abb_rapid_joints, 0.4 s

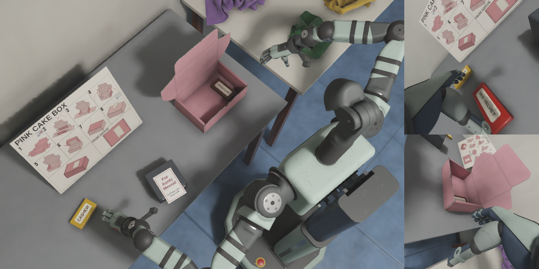R joints 138 59 34 116 32 -11 -81, 469 -233 154, 0 -1 -100, 67 74 -1, 81, tips 13 -11 103, 18 89 104, 3 89 106, -11 90 102. L joints 122 116 63 101 58 18 -87, 341 585 64, -1 0 -100, -92 -40 1, 81, tips 13 31 89, 18 -110 90, 3 -111 91, -11 -111 88. Torso joints 696. Base. Camera -32 560 1585, 28 -25 -93, -62 -79 2
T_ROB_R: MoveAbsJ [138.3,59.1,34.0,116.3,31.8,-11.5,-80.6], vmax, fine, tool0;
T_ROB_R: g_MoveTo 80.6;
T_ROB_R: Set_thumb [13.0,-10.5,103.2];
T_ROB_R: Set_index [17.5,89.1,104.1];
T_ROB_R: Set_middle [3.4,89.0,105.6];
T_ROB_R: Set_ring [-10.6,90.1,102.2];
T_ROB_L: MoveAbsJ [122.3,115.5,63.4,101.3,58.0,17.7,-87.1], vmax, fine, tool0;
T_ROB_L: g_MoveTo 80.6;
T_ROB_L: Set_thumb [12.7,31.3,89.1];
T_ROB_L: Set_index [17.7,-109.8,89.8];
T_ROB_L: Set_middle [3.4,-110.5,91.0];
T_ROB_L: Set_ring [-10.8,-111.0,87.9];
Set_torso [695.9];
Set_base [0.0,0.0,0.0];

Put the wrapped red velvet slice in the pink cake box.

T_ROB_R: Set_thumb [13.2,-10.4,103.7];
T_ROB_R: Set_index [17.4,89.3,104.0];
T_ROB_R: Set_middle [3.4,89.2,105.6];
T_ROB_R: Set_ring [-10.8,89.7,101.7];
T_ROB_L: MoveAbsJ [122.4,115.6,59.4,99.6,53.5,17.3,-89.1], vmax, fine, tool0;
T_ROB_L: Set_thumb [12.7,30.9,89.4];
T_ROB_L: Set_index [17.6,-109.7,89.7];
T_ROB_L: Set_middle [3.5,-110.0,91.3];
T_ROB_L: Set_ring [-10.8,-110.6,88.2];
